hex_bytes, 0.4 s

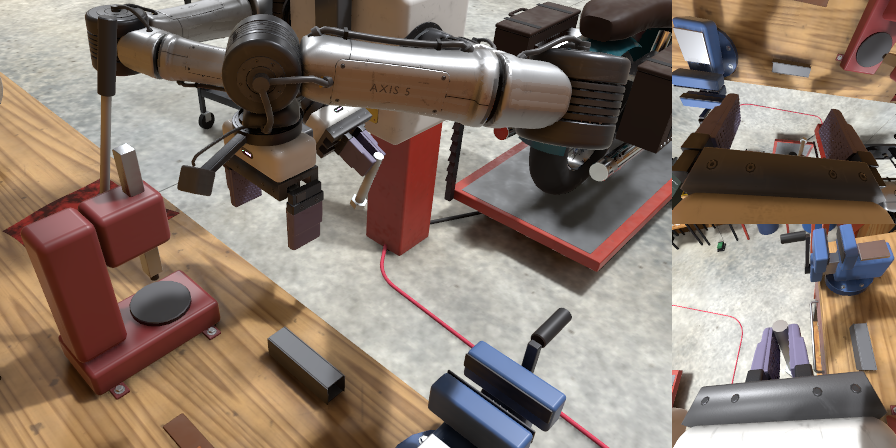R 53 493 799, 67 50 -55, -63 0 -77, 14. L -68 402 544, 0 100 0, -68 0 74, 94. Base. Camera 775, 0 61 79, 100 0 0

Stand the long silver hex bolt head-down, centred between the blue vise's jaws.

800800800800800800FFF8008008008008008000007DDC1B691
